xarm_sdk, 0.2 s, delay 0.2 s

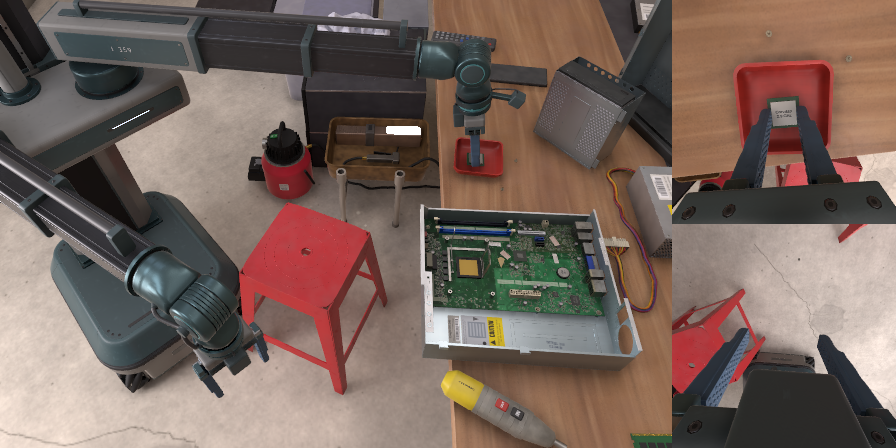R 748 29 767, 0 0 -100, 0 -100 0, 80. L 682 691 771, 14 13 -98, 67 -75 0, 28. Camera 1094 -10 1574, -47 35 -81, 64 77 -4
right.set_servo_cartesian([748.4, 28.5, 767.1, 179.9, 0.1, 0.0])
right.set_gripper_position(850)
left.set_servo_cartesian([681.8, 690.9, 771.1, -179.8, -11.2, 41.7])
left.set_gripper_position(301)

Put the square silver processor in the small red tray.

right.set_servo_cartesian([748.2, 28.5, 765.6, 180.0, 0.1, 0.0])
left.set_servo_cartesian([681.2, 691.6, 769.8, -179.8, -11.2, 41.8])
left.set_gripper_position(429)
